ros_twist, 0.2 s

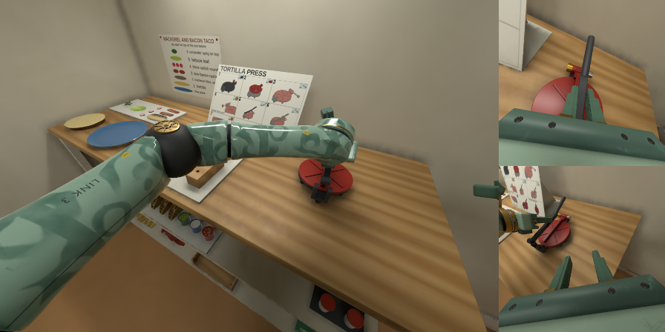R 484 -363 185, 74 30 -60, 38 -92 0, 38. L 667 -146 98, 73 -30 -62, -25 -95 17, 15. Base. Head 11 40. Camera 202 16 405, 76 15 -64, 19 -98 0

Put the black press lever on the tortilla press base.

right_twist: {linear: {x: 0.000, y: 0.000, z: 0.000}, angular: {x: 0.00, y: 0.00, z: 0.00}}
right_gripper: {position: 0.038}
left_twist: {linear: {x: -0.002, y: 0.000, z: -0.025}, angular: {x: -0.03, y: -0.03, z: 0.04}}
left_gripper: {position: 0.000}
cmd_vel: {linear: {x: 0.000, y: 0.000}, angular: {z: 0.00}}
head: {pan: 0.00, tilt: 0.00}
